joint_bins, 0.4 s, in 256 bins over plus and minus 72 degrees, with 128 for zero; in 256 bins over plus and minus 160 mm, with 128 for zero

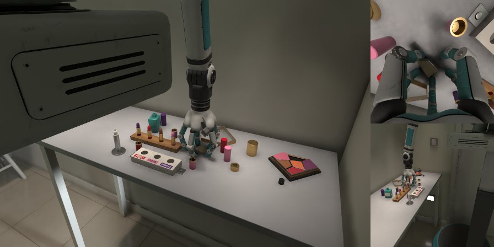R joints -14 68 98 0 14 -67, 527 118 16, 0 0 -100, 15 99 0, 62, tips 0 -39 146, 37 -12 147, 23 32 146, -23 31 146, -36 -12 147. Torso joints 887. Base. Camera -13 -269 454, 68 57 -46, 63 -77 -1

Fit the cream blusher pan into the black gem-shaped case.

128 128 128 128 128 128 74 128 133 128 124 129 128 125 125 128 130 125 128 131 129 128 128 128 128 128
